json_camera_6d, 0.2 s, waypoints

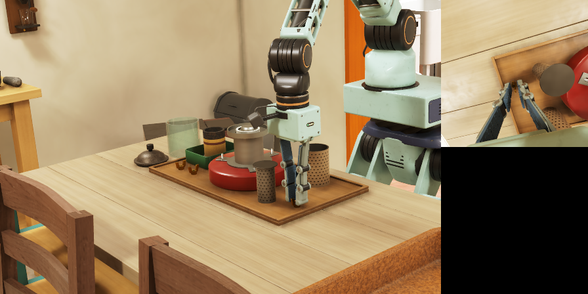R 154 92 1425, 7 95 29, -60 -19 78, 17. Base. Camera 547, -7 -96 -29
{"arm": {"position": [0.154, 0.092, 1.425], "rotation": [-0.799, 0.229, -0.556, -0.597, -0.194, 0.778], "gripper": 0.017}, "base": [0.000, 0.000, 0.000]}

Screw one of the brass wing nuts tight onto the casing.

{"arm": {"position": [0.154, 0.092, 1.425], "rotation": [-0.800, 0.221, -0.559, -0.597, -0.192, 0.779], "gripper": 0.000}, "base": [0.000, 0.000, 0.000]}
